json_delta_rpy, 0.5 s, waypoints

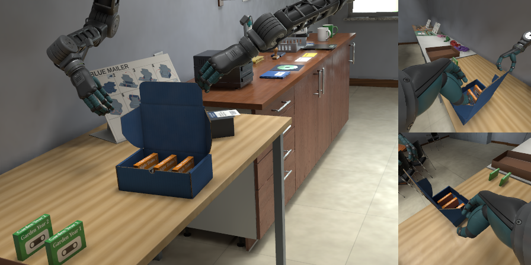R 322 -204 234, -43 45 -78, 88 40 -25, 36, tips 15 21 124, 21 73 126, 4 72 125, -12 73 121. L 357 135 313, -28 -58 -76, -88 48 -4, 36, tips 15 -21 124, 21 -72 125, 3 -72 125, -13 -73 122. Base. Camera 1767 547 644, -90 -29 -31, -28 96 -7

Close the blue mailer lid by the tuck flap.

{"right": {"position": {"x": -29.1, "y": -5.3, "z": -16.0}, "rotation": {"roll": -8.9, "pitch": 14.8, "yaw": -42.9}, "thumb": {"thumb_x": -0.3, "thumb_y": -0.2, "thumb_z": 0.6}, "index": {"index_x": 0.0, "index_y": 0.3, "index_z": -0.1}, "middle": {"middle_x": 0.0, "middle_y": 0.2, "middle_z": 0.1}, "ring": {"ring_x": 0.0, "ring_y": -0.6, "ring_z": 0.0}}, "left": {"position": {"x": -24.6, "y": -8.6, "z": 11.5}, "rotation": {"roll": -6.0, "pitch": 5.2, "yaw": 20.1}, "thumb": {"thumb_x": 0.0, "thumb_y": -0.1, "thumb_z": 0.0}, "ring": {"ring_x": -0.1, "ring_y": 0.4, "ring_z": 0.1}}, "base": {"forward": 0.1, "left": 0.0, "turn_left": 0.0}}
